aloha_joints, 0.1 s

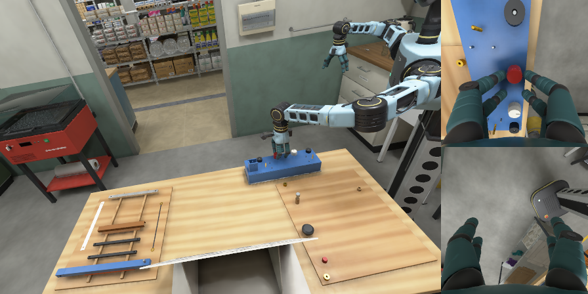R joints 111 87 -97 125 -81 101 69, 362 -340 239, 0 0 -100, -87 50 0, 112, tips 19 -66 131, 19 66 131, -19 66 131, -19 -66 131. L joints 85 57 -97 78 -90 78 -38, 533 369 87, 0 0 -100, 51 -86 0, 26, tips 19 21 131, 19 -21 131, -19 -20 131, -19 21 131. Torso joints 718. Base. Camera 361 1186 770, 41 -69 -60, -90 -41 -14
[1.481, 0.995, -1.686, 1.358, -1.578, 1.368, -0.667, 0.23, 0.019, 0.021, 0.131, 0.019, -0.021, 0.131, -0.019, -0.020, 0.131, -0.019, 0.021, 0.131, 1.932, 1.514, -1.684, 2.188, -1.407, 1.761, 1.212, 1.00, 0.019, -0.066, 0.131, 0.019, 0.066, 0.131, -0.019, 0.066, 0.131, -0.019, -0.066, 0.131, 0.718, 0.000, 0.000, 0.000]

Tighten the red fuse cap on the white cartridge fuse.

[1.473, 0.950, -1.676, 1.314, -1.582, 1.372, 0.052, 0.23, 0.019, 0.021, 0.131, 0.019, -0.021, 0.131, -0.019, -0.021, 0.131, -0.019, 0.021, 0.130, 1.929, 1.515, -1.687, 2.190, -1.411, 1.756, 1.211, 1.00, 0.019, -0.066, 0.131, 0.019, 0.066, 0.131, -0.019, 0.066, 0.131, -0.019, -0.066, 0.131, 0.720, 0.000, 0.000, 0.000]
